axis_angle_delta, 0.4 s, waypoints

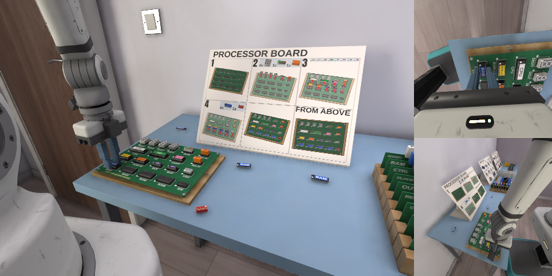R 415 130 35, 0 -1 -100, 97 -26 0, 17. Base. Camera -12 -221 324, 88 20 -44, 19 -98 -6

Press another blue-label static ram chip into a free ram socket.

position: 0.0 -0.1 0.3; rotation: -0.71 0.65 0.27 0.1; gripper: 2.5
